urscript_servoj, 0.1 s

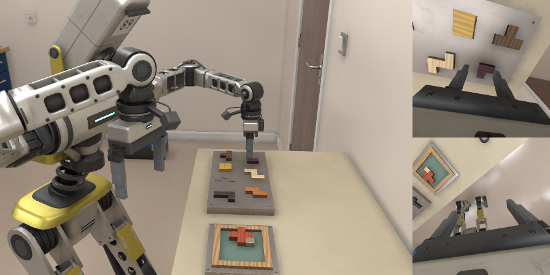R joints 125 50 -95 109 -61 103 -119, 370 -201 273, 0 0 -100, 0 -100 0, 110. L joints 67 91 -70 110 -91 87 -137, 344 443 69, 0 0 -100, -39 92 0, 55. Torso joints 358. Base. Camera 779 -732 620, -42 83 -37, 89 46 0
servoj([2.1793, 0.8698, -1.6623, 1.8998, -1.0723, 1.7938, -2.0718]) # right
rq_move(0) # right
servoj([1.1671, 1.5847, -1.2194, 1.9251, -1.5841, 1.5178, -2.3997]) # left
rq_move(127) # left
set_torso([0.358])
set_base([0.000, 0.000, 0.0000])

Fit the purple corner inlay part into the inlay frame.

servoj([1.1518, 1.6082, -1.2281, 1.9061, -1.5845, 1.4937, -2.4392]) # left
